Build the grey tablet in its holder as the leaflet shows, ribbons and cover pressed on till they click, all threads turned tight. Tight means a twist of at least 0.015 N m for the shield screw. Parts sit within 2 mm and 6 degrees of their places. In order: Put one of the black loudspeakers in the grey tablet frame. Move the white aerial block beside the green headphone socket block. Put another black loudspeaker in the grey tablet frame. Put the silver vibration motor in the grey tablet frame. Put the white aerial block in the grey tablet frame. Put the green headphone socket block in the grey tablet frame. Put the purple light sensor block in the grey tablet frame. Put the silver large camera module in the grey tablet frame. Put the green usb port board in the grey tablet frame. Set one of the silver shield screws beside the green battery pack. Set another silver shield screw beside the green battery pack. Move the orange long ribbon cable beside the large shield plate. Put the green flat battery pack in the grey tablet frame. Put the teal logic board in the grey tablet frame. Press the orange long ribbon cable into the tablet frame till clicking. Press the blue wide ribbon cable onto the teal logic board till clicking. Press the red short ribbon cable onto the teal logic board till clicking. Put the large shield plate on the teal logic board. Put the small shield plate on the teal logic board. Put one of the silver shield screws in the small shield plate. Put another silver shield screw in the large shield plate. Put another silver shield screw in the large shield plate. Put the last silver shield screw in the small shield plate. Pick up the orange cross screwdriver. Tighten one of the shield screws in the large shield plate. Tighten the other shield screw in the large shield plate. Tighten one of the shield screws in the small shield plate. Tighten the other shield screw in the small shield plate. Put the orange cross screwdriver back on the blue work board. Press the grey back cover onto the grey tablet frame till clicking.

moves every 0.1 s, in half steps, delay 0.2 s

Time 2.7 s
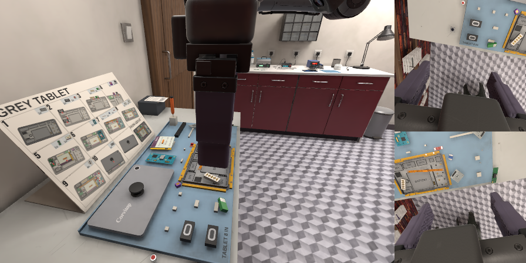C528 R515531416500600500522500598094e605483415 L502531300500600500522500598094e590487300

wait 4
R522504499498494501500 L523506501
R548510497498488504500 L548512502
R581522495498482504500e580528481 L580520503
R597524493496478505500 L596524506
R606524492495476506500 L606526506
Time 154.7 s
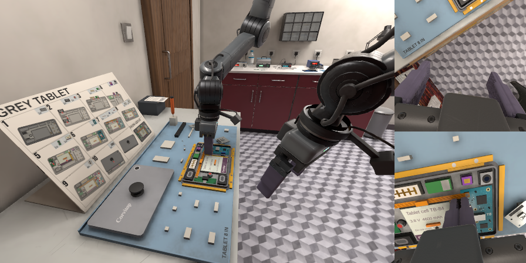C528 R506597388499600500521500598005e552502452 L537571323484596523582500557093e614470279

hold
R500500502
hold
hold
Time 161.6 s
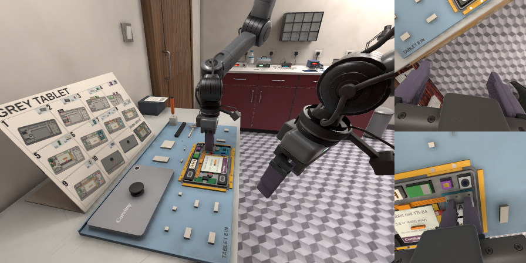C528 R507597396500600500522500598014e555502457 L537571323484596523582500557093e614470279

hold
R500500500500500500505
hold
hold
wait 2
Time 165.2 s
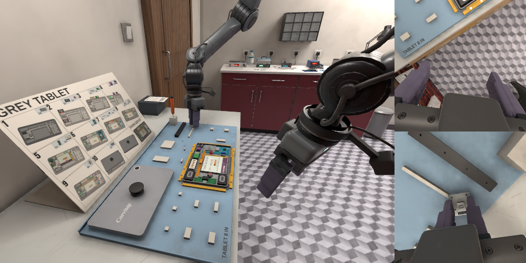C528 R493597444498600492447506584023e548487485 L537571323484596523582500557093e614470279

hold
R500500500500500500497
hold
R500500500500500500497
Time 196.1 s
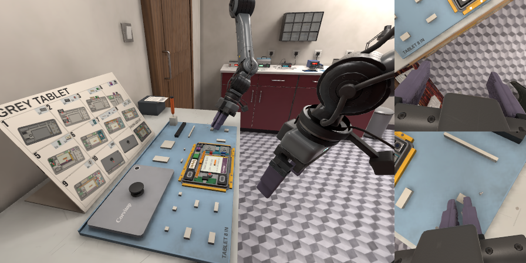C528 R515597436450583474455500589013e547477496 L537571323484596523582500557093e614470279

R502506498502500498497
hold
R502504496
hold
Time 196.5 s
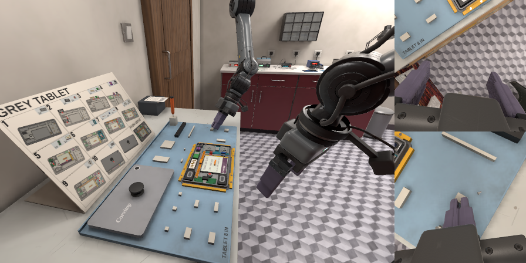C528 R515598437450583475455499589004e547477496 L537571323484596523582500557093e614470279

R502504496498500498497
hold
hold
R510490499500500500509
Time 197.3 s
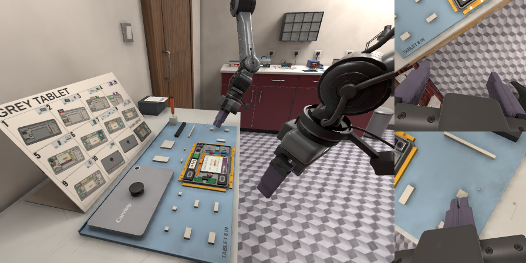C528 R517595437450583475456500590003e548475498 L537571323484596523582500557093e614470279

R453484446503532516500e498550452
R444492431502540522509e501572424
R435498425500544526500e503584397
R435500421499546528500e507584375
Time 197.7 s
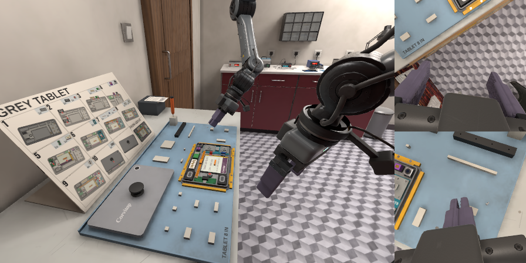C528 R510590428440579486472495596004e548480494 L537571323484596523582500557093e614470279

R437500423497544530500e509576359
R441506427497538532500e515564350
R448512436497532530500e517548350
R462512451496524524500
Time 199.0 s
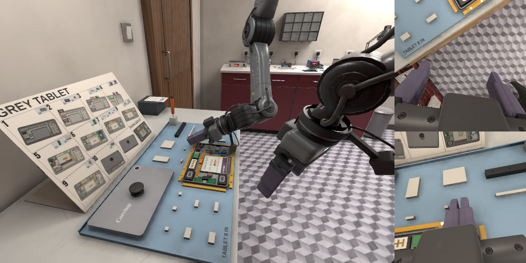C528 R488593402416551519522500598004e552504440 L537571323484596523582500557093e614470279

R502512500496500478500
R502506502493500470500
R502502500493500466500
R502500500493500466500
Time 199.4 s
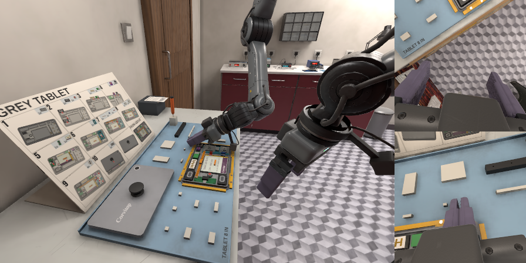C528 R488596402422559518522500598005e551503445 L537571323484596523582500557093e614470279

R502500498491500469500e491486551
R502500498491500471500
R500498500496500480500
R500496500499500494497
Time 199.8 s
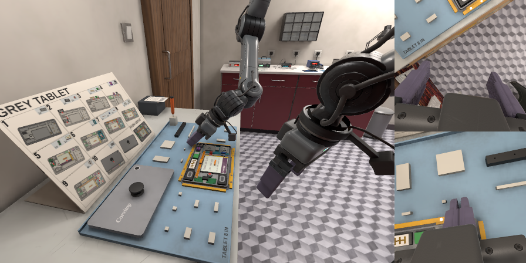C528 R489596402439578514522500597005e548501457 L537571323484596523582500557093e614470279

R500488500
R500478500
R514484495500496500500
R531492485500490502500
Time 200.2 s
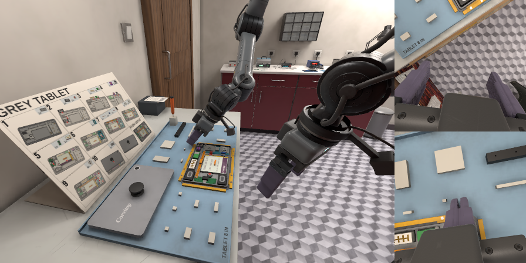C528 R488594402445583513522500597003e548500461 L537571323484596523582500557093e614470279

R552496477501484506500
R540498480501488506500
hold
hold
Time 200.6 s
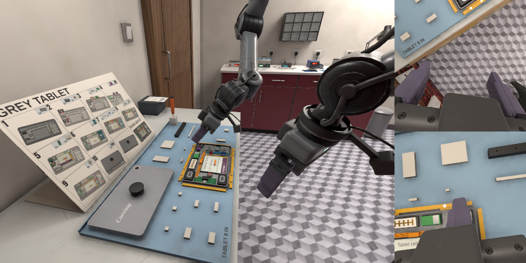C528 R495592399443582509515500599000e549499462 L537571323484596523582500557093e614470279

hold
hold
R492502505500502498513
R481506510500506498500
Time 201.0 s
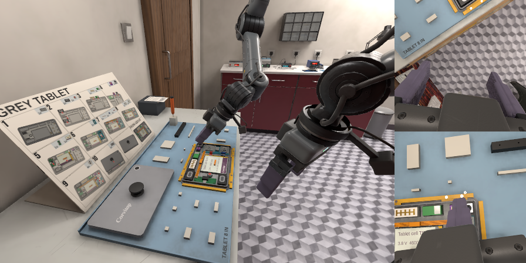C528 R497592398442581508513500599000e550499462 L537571323484596523582500557093e614470279

R471508515500508498500
R467510513500510496500
R469508513500508496500
R479506510498506498500
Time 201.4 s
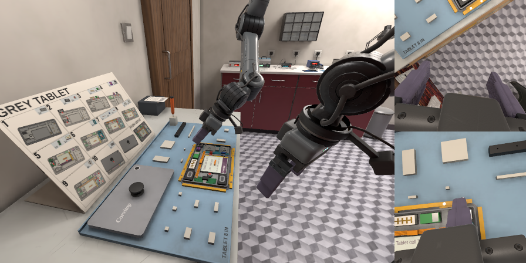C528 R493593400443582510517500599000e549499462 L537571323484596523582500557093e614470279

R491504507
hold
hold
hold
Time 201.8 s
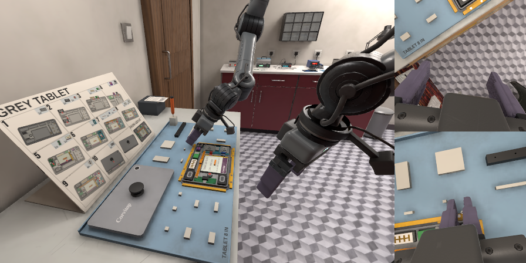C528 R488594402445583512522500598013e549500461 L537571323484596523582500557093e614470279

hold
R498498498
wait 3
R500506500500500500497
R500512500500500500496
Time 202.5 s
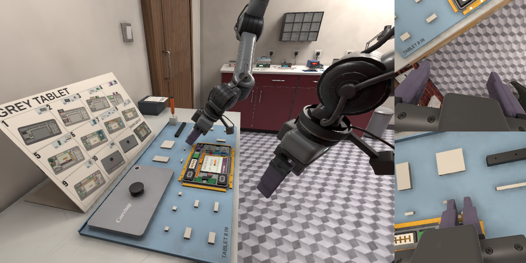C528 R488594402445583512522500598013e549500461 L537571323484596523582500557093e614470279

R500512500
R500510500
R500506502
R500502502500500500503
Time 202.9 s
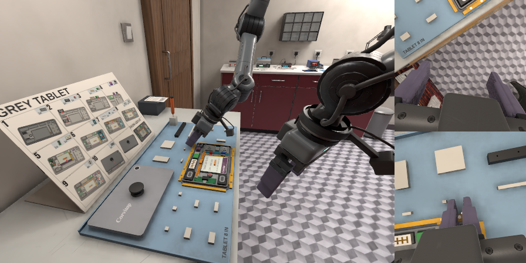C528 R488596402445583512522500598008e549500460 L537571323484596523582500557093e614470279

R500500500
hold
hold
hold
hold
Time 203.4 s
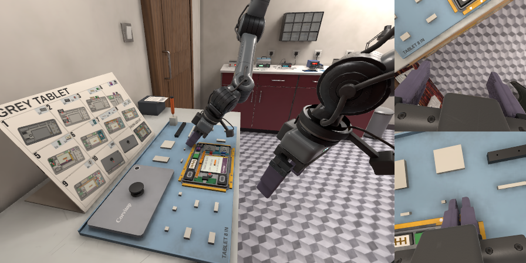C528 R488597402445583512522500598008e550500459 L537571323484596523582500557093e614470279

hold
R500500500500500500497
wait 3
R500500500500500500497
hold
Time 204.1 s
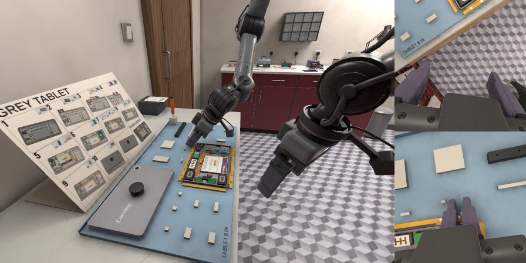C528 R488597402445583512522500598006e550500459 L537571323484596523582500557093e614470279

hold
hold
hold
R500500500500500500506
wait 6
R500496500
R500490500
R498482502
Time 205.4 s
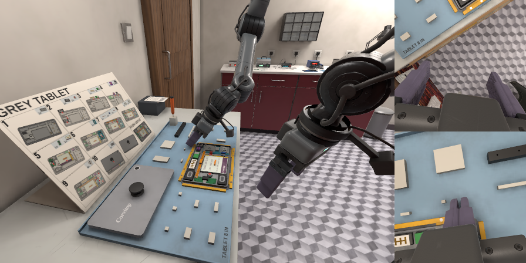C528 R488597402445583512522500598004e550500459 L537571323484596523582500557093e614470279

R502478502
R513484493500502500500e495496507
R531494485500504500500
R550496477500508500500
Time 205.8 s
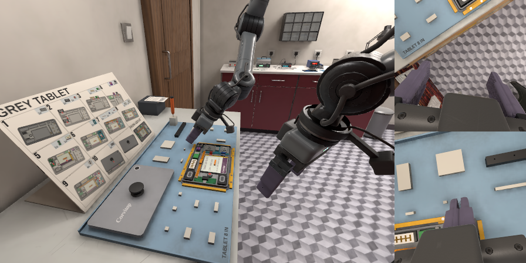C528 R488593402445583512522501598004e550500461 L537571323484596523582500557093e614470279

R568498472500510500500
R566502472500508500500
R554504477502508500500
R537508485e506506477
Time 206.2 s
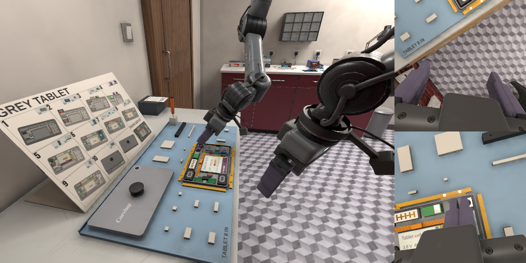C528 R500592397446583515527501596004e551501458 L537571323484596523582500557093e614470279

R519508490
R506506499500500500500
hold
hold
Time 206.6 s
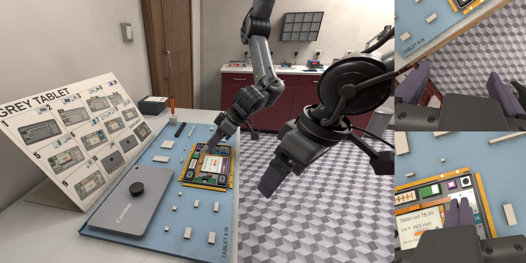C528 R507594394446583517530500595004e553502453 L537571323484596523582500557093e614470279

hold
R500502498
R500504498
R500504498
hold
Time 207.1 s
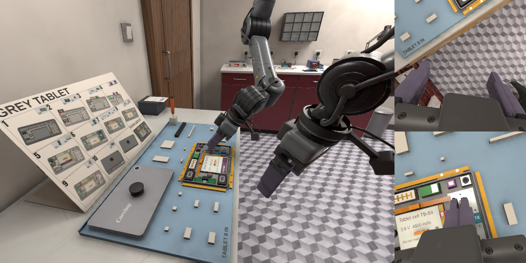C528 R507594394447583517530500595004e553502453 L537571323484596523582500557093e614470279

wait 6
R500500502
hold
hold
hold
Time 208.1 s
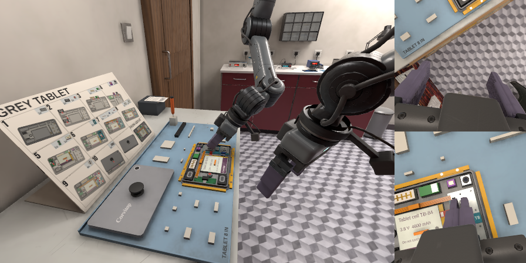C528 R507595394447583517530500595004e553503452 L537571323484596523582500557093e614470279

hold
R500500498
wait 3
R500504500
R500506500
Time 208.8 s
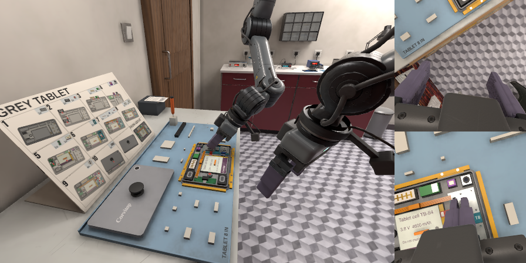C528 R507595394447583517530500595004e553503452 L537571323484596523582500557093e614470279

hold
hold
hold
hold
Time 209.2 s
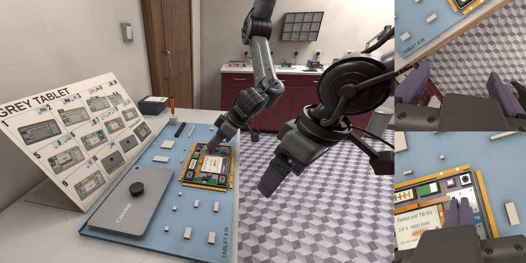C528 R507595394447583517530500595005e554503452 L537571323484596523582500557093e614470279

hold
R502502500
R502504500500500500510
R500502500500500500504
hold
R500500500
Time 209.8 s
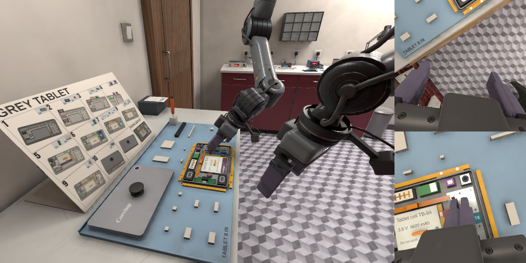C528 R507596394446583517530500595004e554503452 L537571323484596523582500557093e614470279

hold
hold
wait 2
R508488497
R516476497500500498506
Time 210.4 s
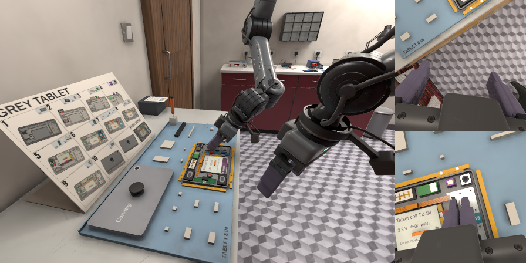C528 R507596394446583517530500595007e554503452 L537571323484596523582500557093e614470279

R512476503505490493500
R503484516511476487500
R497494530518454476500
R500498542525434468500
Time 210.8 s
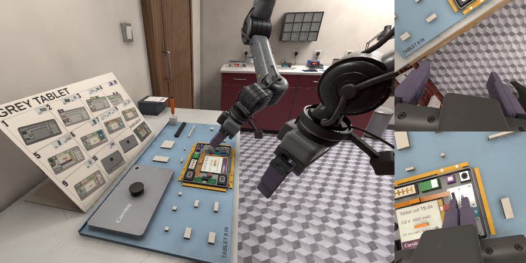C528 R510592394448584516527498596007e553502454 L537571323484596523582500557093e614470279

R500500550525424466500e500466588
R500500548521420466500e511466579
R500500548517418466500e520470562
R502502548513416467500e518476547
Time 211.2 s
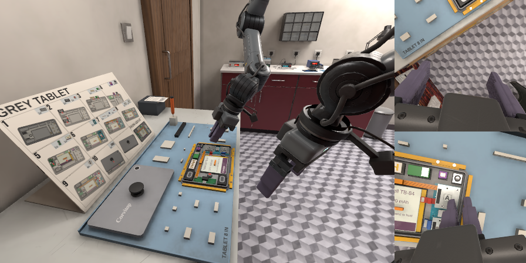C528 R510591402461591510481481596013e551497470 L537571323484596523582500557093e614470279

R502502550509414469500e503478536
R502502550505414469500e484480527
R500500548500414472500e468478523
R500500548496414474500e458476522
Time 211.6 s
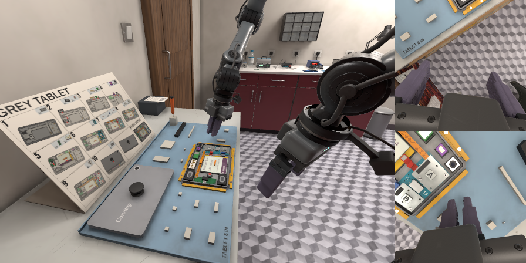C528 R510591413480598502423483562013e554491481 L537571323484596523582500557093e614470279

R502500550492414477500e452472520
R502500548488414477500
R502500548482414480500
R500500548478416482500
